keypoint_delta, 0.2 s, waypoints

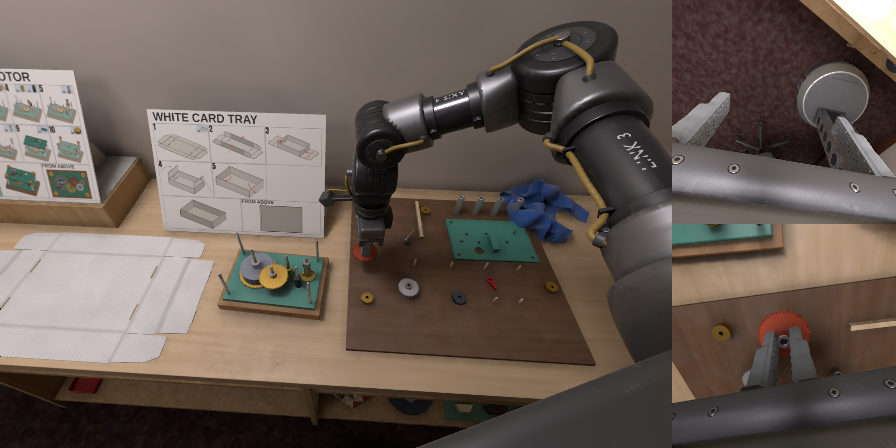R 64 565 436, -1 100 0, -4 0 100, 14. L -510 337 23, 0 100 0, 96 0 29, 110. Base. Head -17 48. Camera 649, 0 75 67, 100 0 0

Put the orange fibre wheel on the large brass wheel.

R460450491501500514502500487 L499500500 B500500500
